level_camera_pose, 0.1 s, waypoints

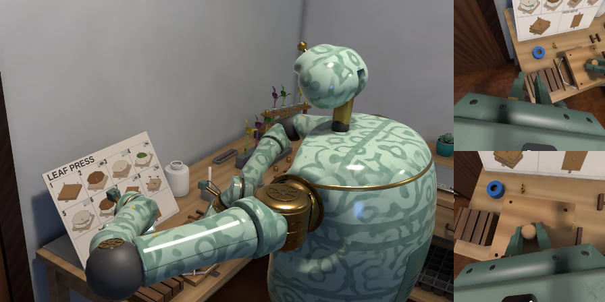R -60 845 1255, -61 79 13, 21 0 98, 27. L -224 736 1030, -27 80 54, 89 0 45, 22. Base. Camera 1759, 2 42 91, 100 -4 0
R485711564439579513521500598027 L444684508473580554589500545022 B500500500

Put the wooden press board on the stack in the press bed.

R483712561440579513521499598000 L444684507473580554589500546021 B500501500
